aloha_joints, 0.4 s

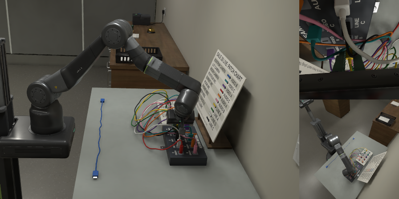R joints 18 55 58 36 83 -118, 634 -110 947, -1 62 -79, -100 0 0, 15. Torso joints 475. Base. Camera 369 -1478 1664, 9 91 -39, 100 -8 6
[0.321, 0.958, 1.007, 0.626, 1.450, -2.061, 0.13, 0.475, 0.000, 0.000, 0.000]

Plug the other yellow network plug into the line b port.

[0.320, 0.959, 1.006, 0.626, 1.451, -2.061, 0.00, 0.475, 0.000, 0.000, 0.000]
